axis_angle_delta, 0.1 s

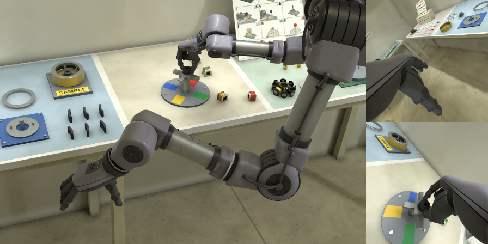R 383 -389 103, 0 0 -100, 76 -65 0, 9, tips 8 29 123, 22 64 125, 5 44 64, -12 42 57, -27 39 52. L 518 346 188, 0 0 -100, -100 0 0, 96, tips 15 12 123, 26 -105 124, 5 -106 125, -16 -106 122, -40 -102 103. Base. Camera 248 1218 1131, 7 -78 -62, -99 -13 5

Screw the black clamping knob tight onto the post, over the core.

right position: 0.0 0.0 0.1; rotation: 0.00 0.00 -1.00 14.1; gripper: 0.0; thumb: 1.5 3.5 -1.5; index: -0.3 -3.4 -1.8; middle: 0.0 0.1 -0.1; ring: 0.0 0.1 -0.1; little: 0.0 0.0 -0.1
left position: 0.0 0.0 0.0
base: 0.0 0.0 0.0
